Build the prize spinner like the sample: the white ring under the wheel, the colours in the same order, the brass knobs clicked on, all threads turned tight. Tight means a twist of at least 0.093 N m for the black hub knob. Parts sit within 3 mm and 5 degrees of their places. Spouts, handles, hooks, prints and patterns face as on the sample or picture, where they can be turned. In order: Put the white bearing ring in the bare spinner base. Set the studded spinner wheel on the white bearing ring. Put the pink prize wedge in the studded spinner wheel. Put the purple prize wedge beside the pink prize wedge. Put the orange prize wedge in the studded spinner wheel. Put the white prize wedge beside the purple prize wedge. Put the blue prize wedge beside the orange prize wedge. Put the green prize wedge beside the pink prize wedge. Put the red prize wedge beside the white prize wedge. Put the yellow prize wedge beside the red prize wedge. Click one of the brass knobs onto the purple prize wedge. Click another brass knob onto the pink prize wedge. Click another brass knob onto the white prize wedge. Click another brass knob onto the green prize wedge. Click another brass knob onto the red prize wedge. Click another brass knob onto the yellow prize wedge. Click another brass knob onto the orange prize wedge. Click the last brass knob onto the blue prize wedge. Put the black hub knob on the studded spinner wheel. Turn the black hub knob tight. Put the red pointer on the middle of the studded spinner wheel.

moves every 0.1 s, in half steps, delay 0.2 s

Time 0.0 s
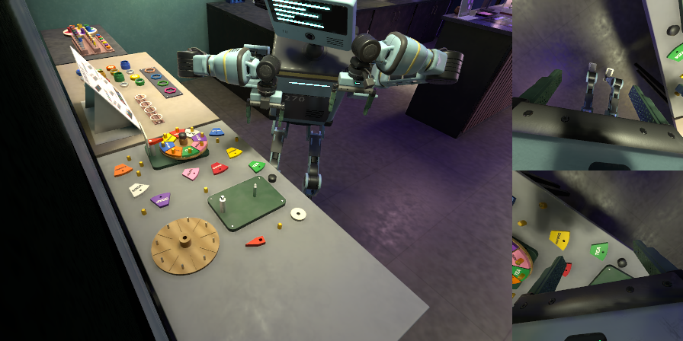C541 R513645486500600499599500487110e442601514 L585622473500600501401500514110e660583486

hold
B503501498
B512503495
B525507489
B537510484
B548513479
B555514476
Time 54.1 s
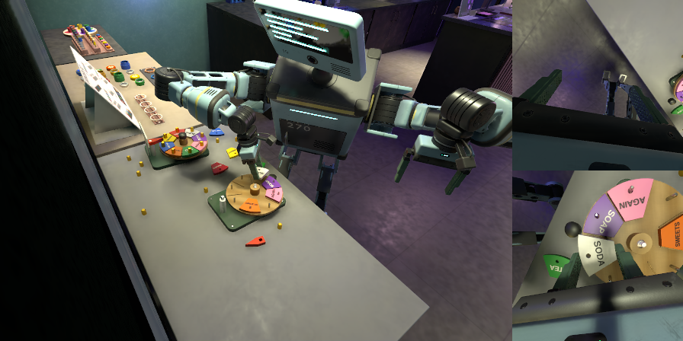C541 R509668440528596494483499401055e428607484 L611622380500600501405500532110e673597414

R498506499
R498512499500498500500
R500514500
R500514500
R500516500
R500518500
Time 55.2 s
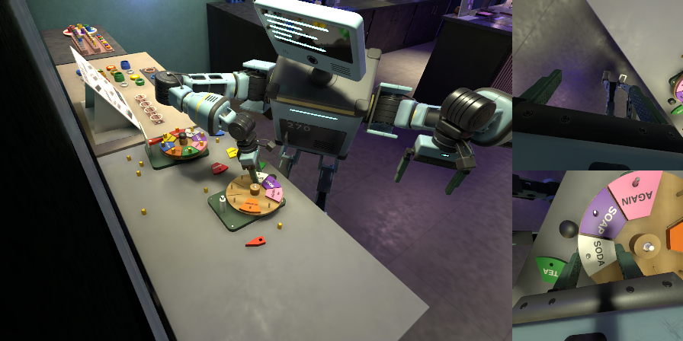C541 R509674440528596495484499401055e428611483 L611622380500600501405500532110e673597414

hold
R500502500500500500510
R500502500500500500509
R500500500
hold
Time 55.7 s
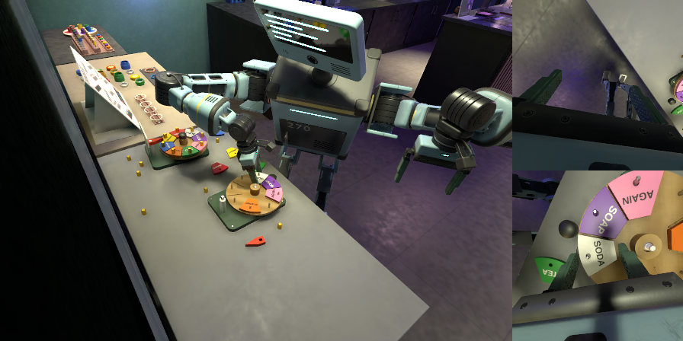C541 R509675440528596495484499401064e428611483 L611622380500600501405500532110e673597414

R500492500
R500482500
R500466500
R500446500e498470510
R500442500e501468509
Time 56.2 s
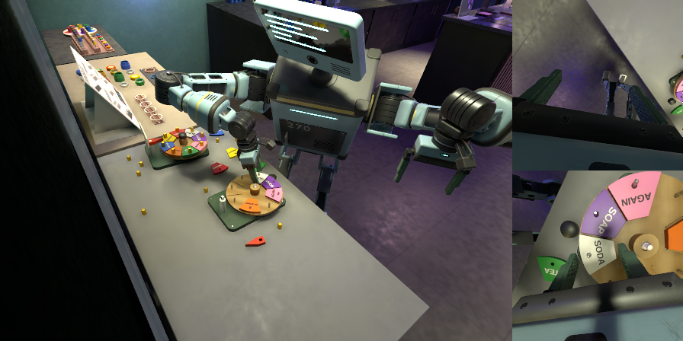C541 R509671440528596494484499401064e428609484 L611622380500600501405500532110e673597414

R501456498e503478503
R500476500e501486503
Re499496502
hold
hold
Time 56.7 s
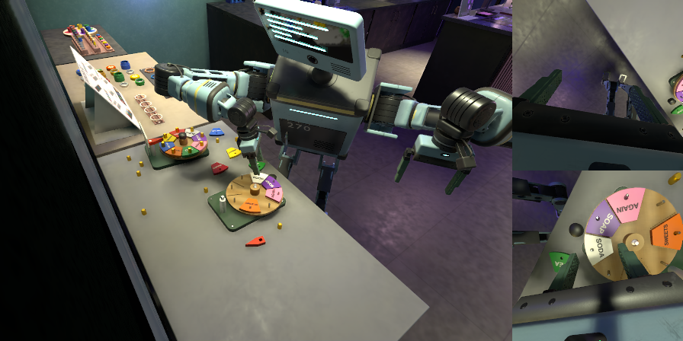C541 R509661440528596494484499401064e428604485 L611622380500600501405500532110e673597414

hold
B500501498
B500505490
B501511479
B501517469
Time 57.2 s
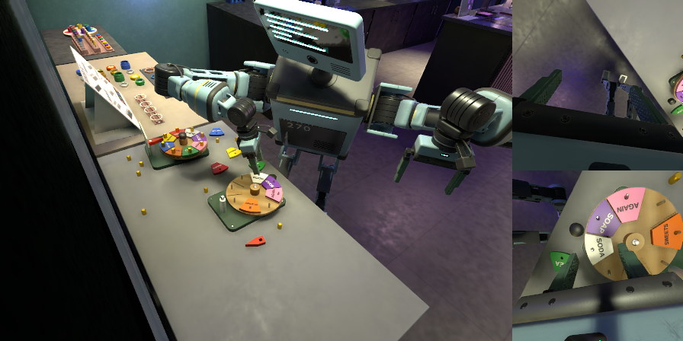C541 R508661441528596494483499401064e429604487 L610622379501600501406500533110e673597413

B502522459
B503526451
B503530444
B504533439
B504535434
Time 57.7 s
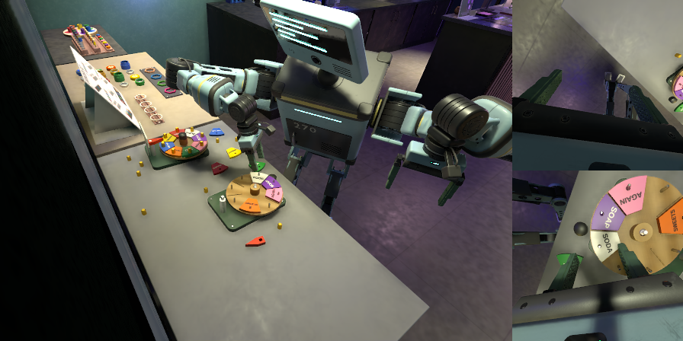C541 R508661446527596490468499405064e437604504 L599622369501600501412500548110e666597392

B505536432
B505536432
B504535433
B504533438
B504530443
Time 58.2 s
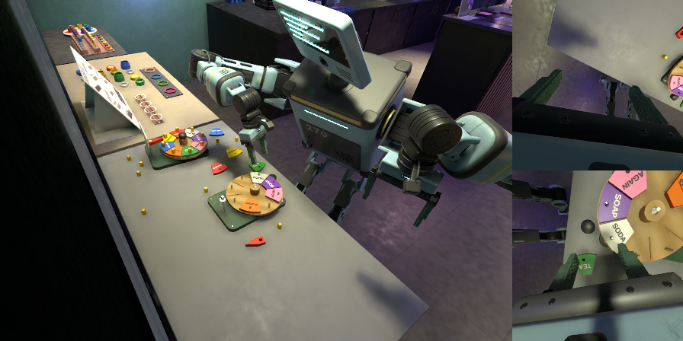C541 R510661454523596483445499417064e455604528 L578623357501600501427500568110e649597362

B503526450
B502522457
B501517467
B501512477
B501507487
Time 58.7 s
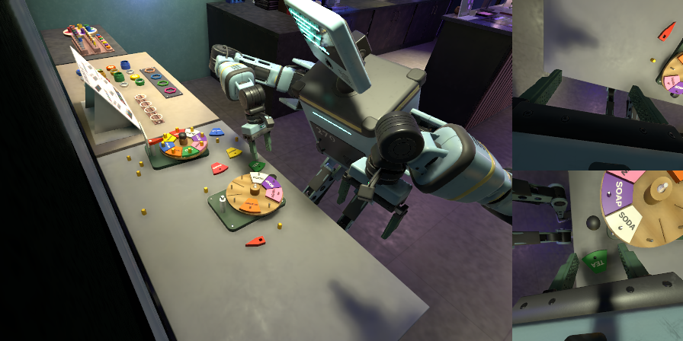C541 R512661459520596479431499428064e471604542 L562623352501600501440500580110e632597344

hold
hold
hold
hold
hold
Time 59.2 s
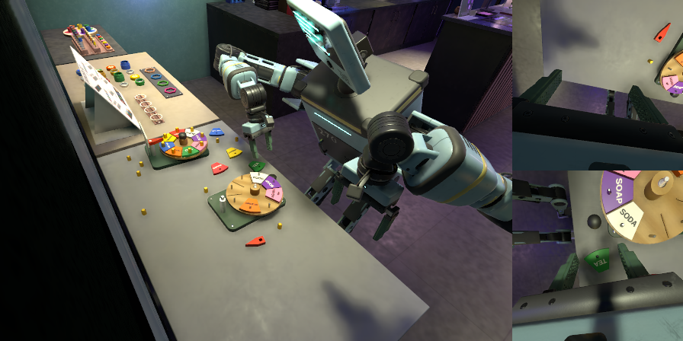C541 R512661460520596479429499429064e473604544 L559622351501600500442500581110e630597342

R496490505
R487484517500498500503
R471492538500486506500
R455506558500474511500
R443516573501468513500
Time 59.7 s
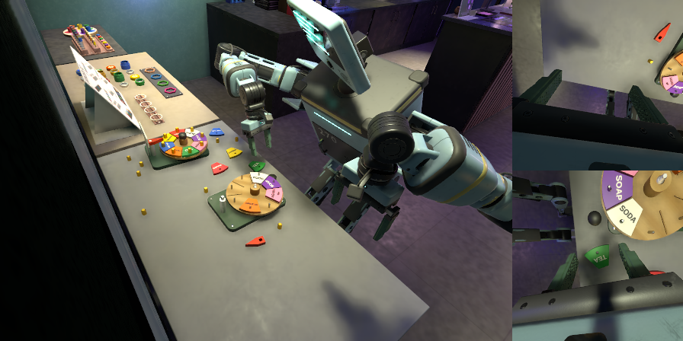C541 R509659464519596480432498426067e475605549 L560622351501600501442500581110e630597342

R437522583501466513500e534524587
R433526588503466514500
R433526588504466512500
R434526586504466512500
R431526587504464512500
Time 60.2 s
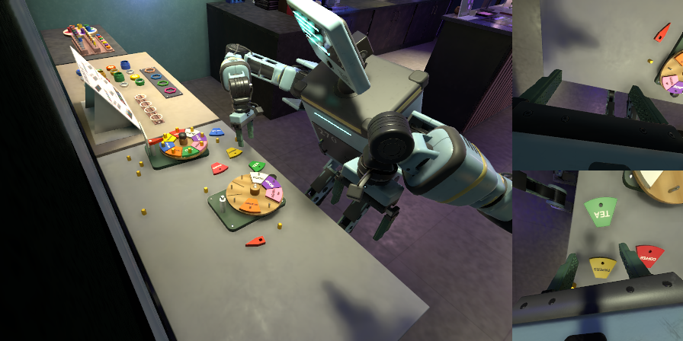C541 R492665486512598487458493409067e484613571 L560622351501600501442500581110e630597342

R432524586506464513500
R431524587506464513500
R431526587507464511500
R432526586507464511500
R436524581507466509500
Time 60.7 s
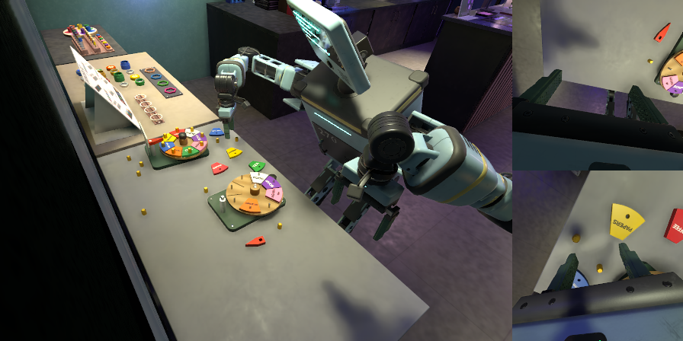C541 R474672510505600494491495401067e497620586 L560622351501600501442500581110e630597342

R443520573507470509500
R459514553506478507500
R474508531503488503500
R488504515501494503500
hold
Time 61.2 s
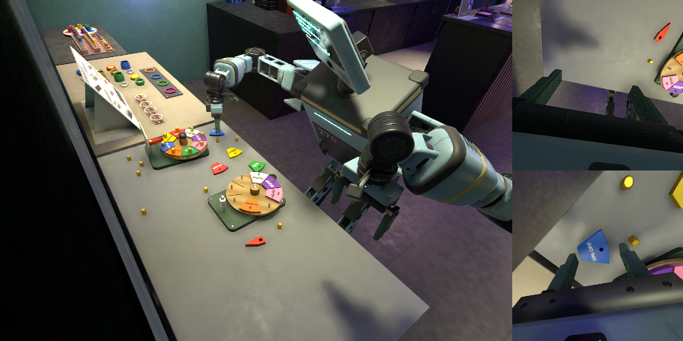C541 R461676527500600500514500401067e503622592 L560622351501600500442500581110e630597342

hold
hold
R498506499
R498514499
R500524500
R500530500
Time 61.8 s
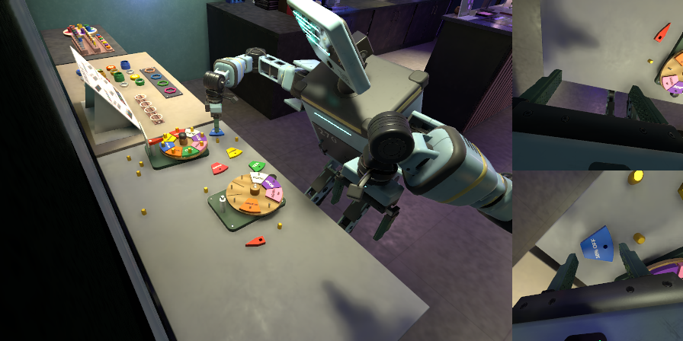C541 R461677528499600500515500401067e504622592 L560622351501600500442500581110e630597342

R500528500501502498500
R498518499500502500477
R500510500500500500500
hold
hold
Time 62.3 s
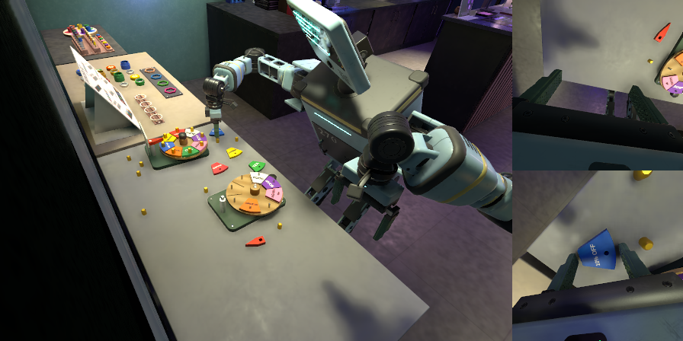C541 R460683528499600500514500401057e503622592 L560622351501600500442500581110e630597342

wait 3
R501492498
R502478494
R507462475500506500500
R514456450500512500500
R522460425500520500500
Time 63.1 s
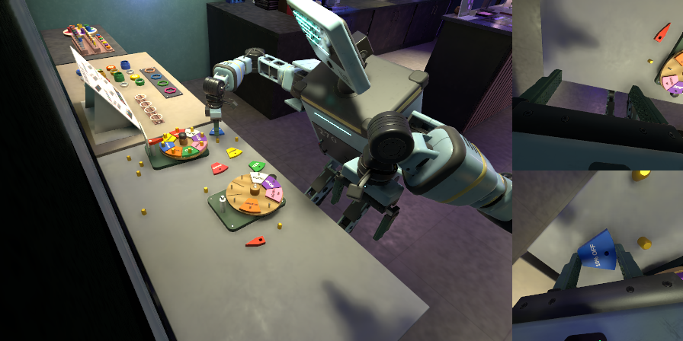C541 R461680527500600500514500401055e502621591 L560622351501600500442500581110e630597342

R525470409500526500500
R528476402500528500500
R527480399500528500500
R527484399500528500500e440480422
R529488400500530500500e445478413
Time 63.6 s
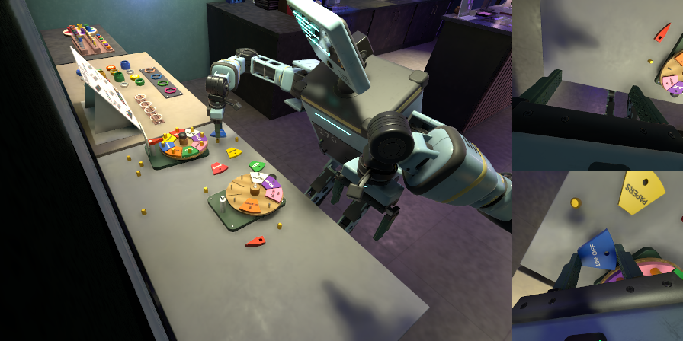C541 R467672504499600500493500400055e487618576 L560622351501600500442500581110e630597342

R529490400500530500500e450480411
R529492400498530499500e458484407
R528490397498530499500
R527490399498528499500
R529492400500528500500
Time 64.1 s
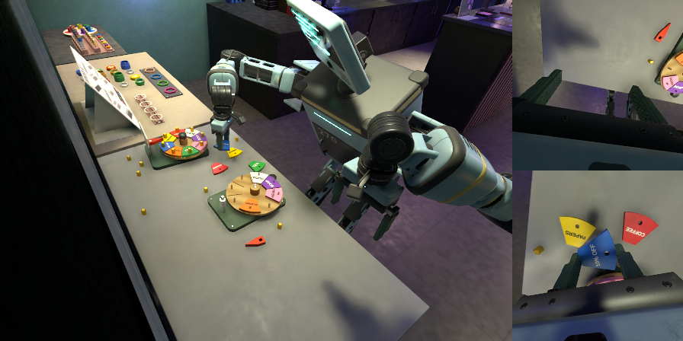C541 R475668477499600500466500406055e474613551 L560622351501600500442500581110e630597342

R526490401500528500500e484484396
R528490397500528500500e492482395
R527490399497528501500
R529490400497528501500
R528490397500528500500
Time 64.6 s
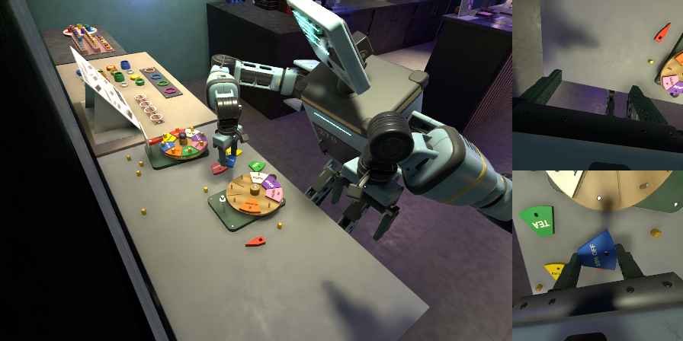C541 R482666449500600501443501418055e470610523 L560622351501600500442500581110e630597342

R527490399500528500500
R528492402497528501500
R524504413497526501500e527496416
R521518427499522502500e527504427
R512524457500512500500e516512457
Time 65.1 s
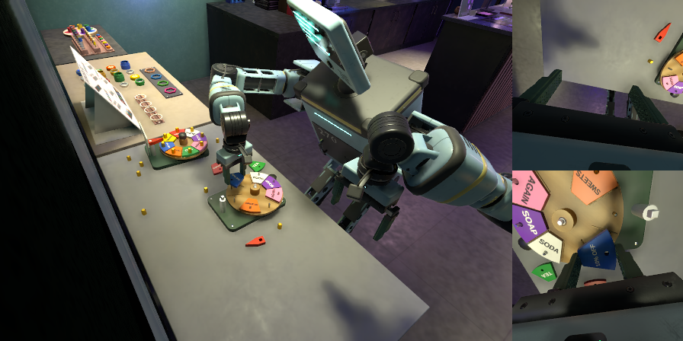C541 R490664422500600500423500436055e476609496 L560622351501600500442500581110e630597342

R504526482e506512485
R499516497
hold
hold
hold
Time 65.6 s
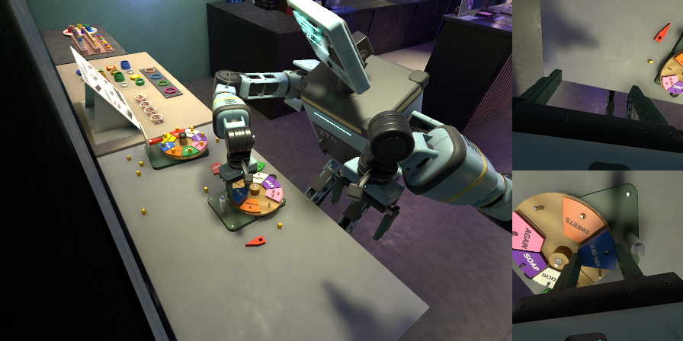C541 R492669414500600500418500442055e478611490 L559622351501600500442500581110e630597342

R499504502
R497510501497500501500
R498514499
R500514500
R502514501
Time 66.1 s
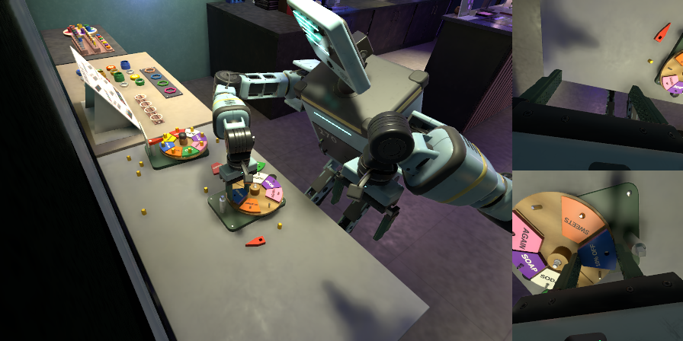C541 R492670414500600499419499442055e478612491 L560622351501600500442500581110e630597342

R500516500
R500516500
R500514500
R500508500
hold
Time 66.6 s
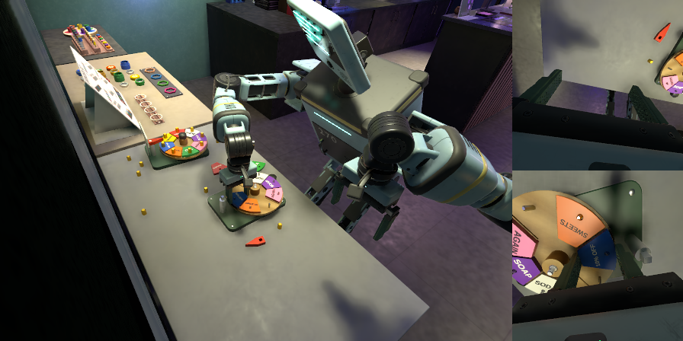C541 R492674414499600499419499442055e477614490 L560622351501600500442500581110e630597342

hold
R500502500500500500510
R500502500500500500507
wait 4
R500498500
R500486500
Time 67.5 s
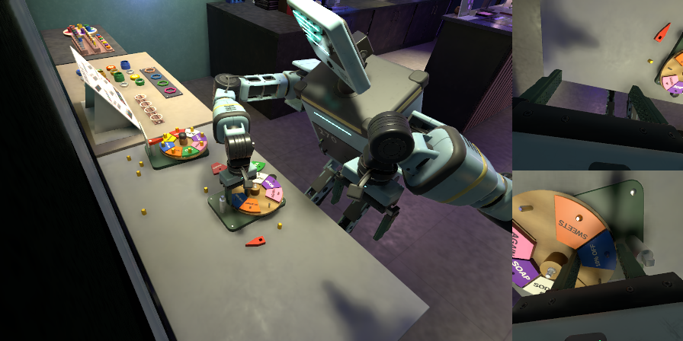C541 R492675414500600499419499442062e478614490 L560622351501600500442500581110e630597342

R500470500
R501446503
R502430507500502500504
R507444522500514500500
R510468536500524500500
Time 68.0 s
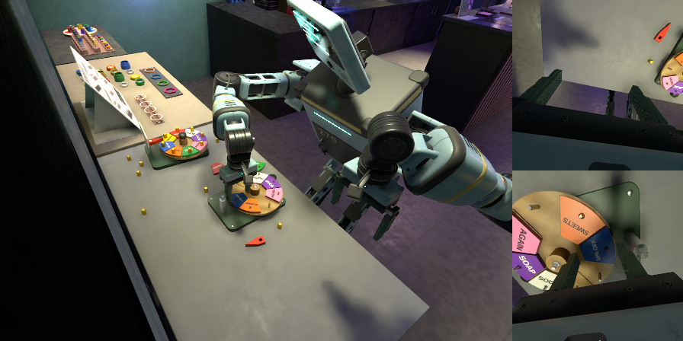C541 R492667414499600499418499442064e478609491 L560622351501600501442500581110e630597342

R513492550503532499500
R515504557501538498500
R518512560500540500500
R517514562500540500500e487492553
R517516562503538499500
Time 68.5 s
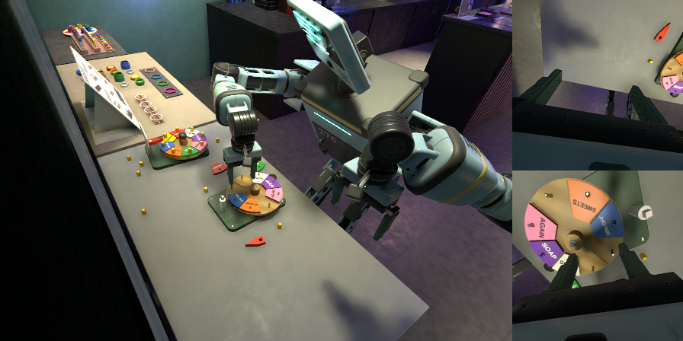C541 R495662426500600499406499466066e474606503 L560622351501600501442500581110e630597342

R517514562501538498500
R517514562500540500500
R516516559500540500500
R517518558503538499500
R518520560503538499500
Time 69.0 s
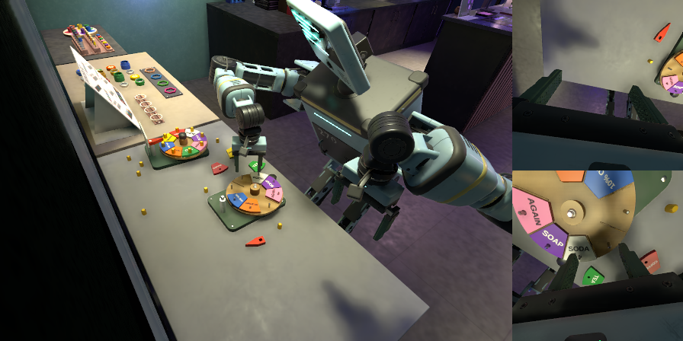C541 R500666443499600499400499502066e471606516 L560622351501600500442500581110e630597342

R517522562500538500500
R517526562500540500500
R518528560501540498500
R516530559501538498500
R512524547502528501500
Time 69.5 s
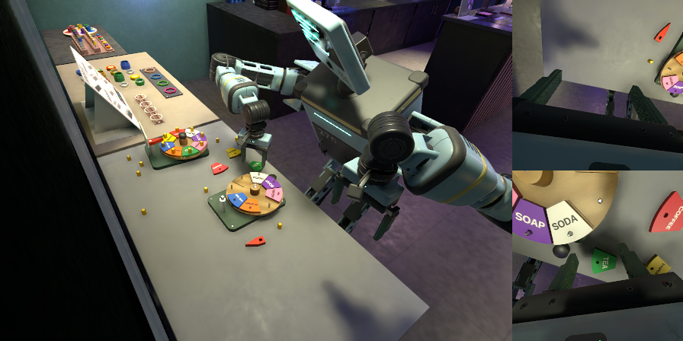C541 R505672459499600499407500538066e471609530 L560622351501600501442500581110e630597342

R510518531502520501500e500504522
R505510515500510500500e502498511
hold
hold
R500498500
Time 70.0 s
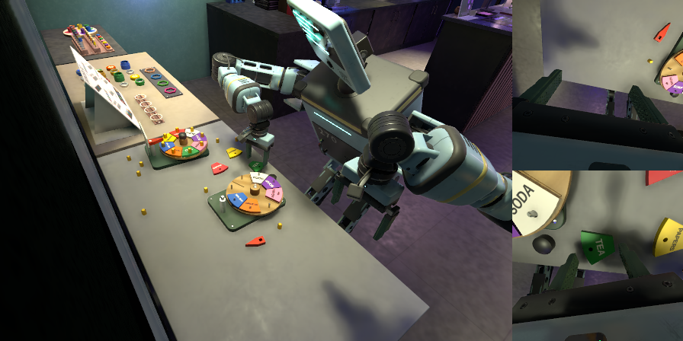C541 R507677468499600499417500555066e471611536 L560623351501600501442500581110e630597342

R500500500
R500506500
R499514502
R499524502502500501500
R498530499
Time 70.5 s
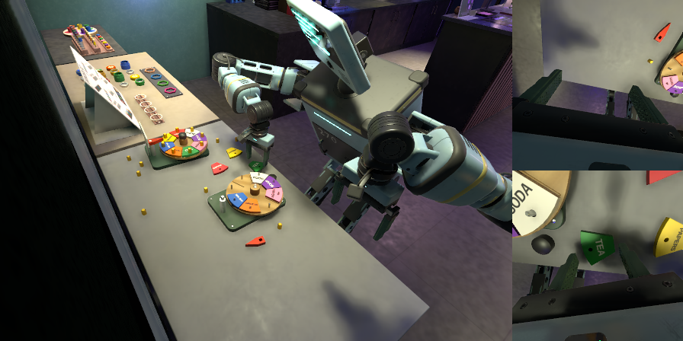C541 R507678468499600499417500555066e471611536 L560622351501600500442500581110e630597342

R498526499
R500518500500500500478
R500510500
hold
hold
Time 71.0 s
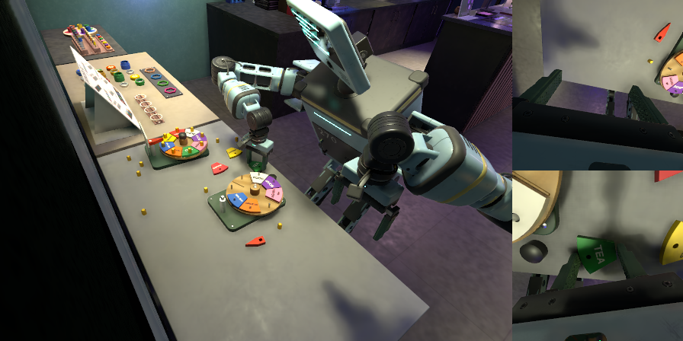C541 R507683468499600500417499555056e470615535 L560622351501600500442500581110e630597342

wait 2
R501490498
R502474494
R503450482500504500500
R505432463500508500500e502456467 Le500500500
R508432439500510500500e503454441
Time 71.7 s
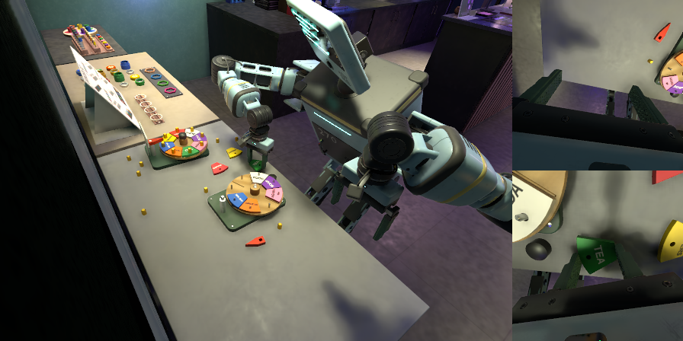C541 R507678466499600500417499556055e471612533 L560622351501600500442500581110e630597342

R511442419500514500500e506458421
R515456403500518500500
R515468397500518500500
R516476395500518500500
R516484395500520500500
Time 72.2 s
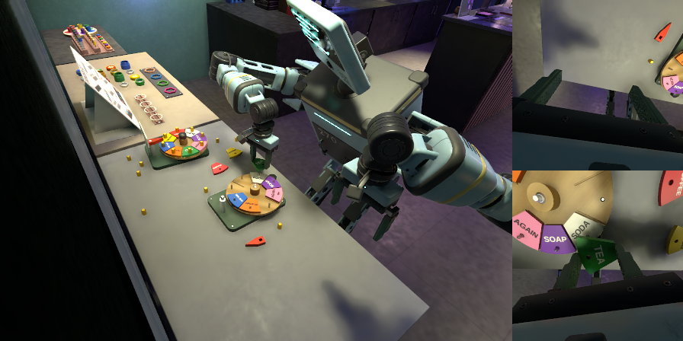C541 R511663444499600500426499567055e473602511 L560622351501600500442500581110e630597342

R515492390498520499500
R515502392497520501500
R513518402497518501500e540504417
R510532421497514501500e534514432
R506534451
